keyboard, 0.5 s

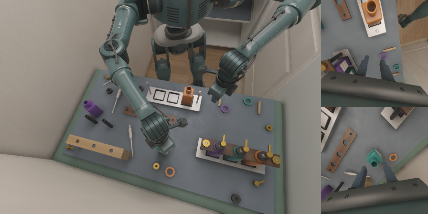R -50 609 117, 0 100 0, 60 0 -80, 45. L 180 601 297, 1 100 -1, 70 0 72, 32. Base. Camera 783, -8 91 40, 100 9 0

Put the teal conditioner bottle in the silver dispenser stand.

L> d10 f2 s5 i1 j1
